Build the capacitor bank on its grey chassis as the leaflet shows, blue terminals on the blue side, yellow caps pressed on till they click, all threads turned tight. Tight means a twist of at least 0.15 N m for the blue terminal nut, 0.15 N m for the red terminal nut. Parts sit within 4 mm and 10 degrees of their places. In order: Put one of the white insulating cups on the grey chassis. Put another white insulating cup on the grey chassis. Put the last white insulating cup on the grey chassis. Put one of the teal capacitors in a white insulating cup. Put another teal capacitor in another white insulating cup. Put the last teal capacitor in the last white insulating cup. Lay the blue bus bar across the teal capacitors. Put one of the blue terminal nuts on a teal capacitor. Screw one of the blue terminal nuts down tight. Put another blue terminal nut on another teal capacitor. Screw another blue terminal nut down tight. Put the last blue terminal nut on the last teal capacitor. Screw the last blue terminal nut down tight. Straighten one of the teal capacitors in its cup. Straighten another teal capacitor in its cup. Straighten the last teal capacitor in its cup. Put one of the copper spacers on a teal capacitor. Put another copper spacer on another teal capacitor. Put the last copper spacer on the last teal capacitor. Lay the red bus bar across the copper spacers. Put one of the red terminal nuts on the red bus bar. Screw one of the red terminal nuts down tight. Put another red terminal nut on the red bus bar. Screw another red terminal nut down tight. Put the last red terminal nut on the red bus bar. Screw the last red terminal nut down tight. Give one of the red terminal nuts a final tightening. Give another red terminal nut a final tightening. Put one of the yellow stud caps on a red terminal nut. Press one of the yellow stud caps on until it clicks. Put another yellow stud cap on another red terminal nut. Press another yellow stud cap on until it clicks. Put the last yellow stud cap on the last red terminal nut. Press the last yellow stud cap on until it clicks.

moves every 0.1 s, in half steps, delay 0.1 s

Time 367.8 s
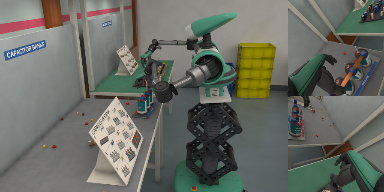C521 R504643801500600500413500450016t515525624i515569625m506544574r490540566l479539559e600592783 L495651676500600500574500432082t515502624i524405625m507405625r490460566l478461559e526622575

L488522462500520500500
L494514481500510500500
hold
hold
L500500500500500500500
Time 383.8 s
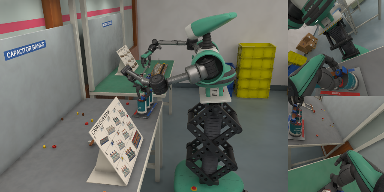C521 R504643801500600500413500450016t515525624i515569625m506544574r490540566l479539559e600592783 L495664667500600501400500492028t515475624i524432626m506433625r490459562l478461556e520619604

Lt500498500r500500502
Ll500500502
Lr500501501
Lr500501501l501500501
hold
L500500500500498500500t500501500m500499500
L500498497499492501500e498492489
L500498494499484501500e496488477
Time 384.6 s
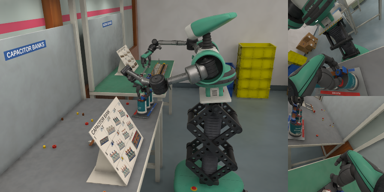C521 R504643801500600500413500450016t515525624i515569625m506544574r490540566l479539559e600592783 L495664667500600500401500490027t515474624i524432626m506432625r490460566l479461560e519619603

L499498496500476500500
L500500497500472500500
L501500499500470500500
L501500499499470499500
L500498500501470499500
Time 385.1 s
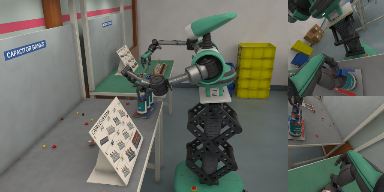C521 R504643801500600500413500450016t515525624i515569625m506544574r490540566l479539559e600592783 L495664667500600499406500466027t515474624i524432626m506432625r490460566l479461560e520620597

L499498499500470500500
L500500497500470500500
L501498499500470500500
L501498499500470500500e505502469
L501500499500472500500
